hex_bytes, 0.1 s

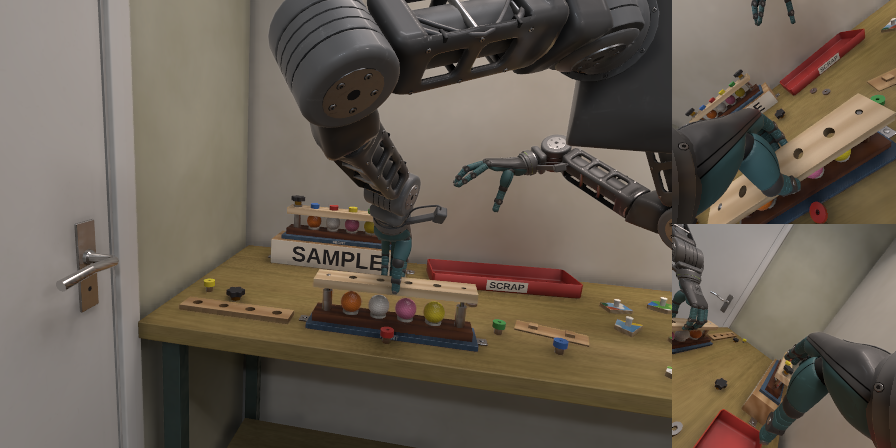R 376 165 1175, -50 87 0, -87 -50 2, 96, tips 15 -12 123, 21 106 124, 4 106 125, -13 107 122. L 137 296 854, 1 100 2, -20 3 -98, 48, tips 16 -14 125, 22 -77 125, 5 -77 125, -12 -77 122. Base. Camera 1263, 1 22 98, 100 -6 0

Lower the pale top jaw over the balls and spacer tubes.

800800800800800800000800800800800800800800800800800800800817801803800800800A74800800800800800800800800800800800800800800800
